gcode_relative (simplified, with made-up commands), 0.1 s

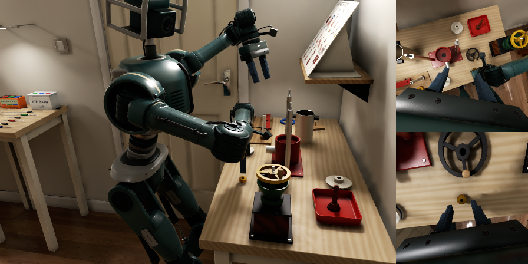R 342 -11 67, 0 0 -100, 9 -100 0, 42. L 395 102 368, 30 -17 -94, -49 -87 0, 60. Base. Camera 456 -1024 633, -24 89 -38, 97 24 -6

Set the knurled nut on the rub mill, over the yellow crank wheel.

G4 P0
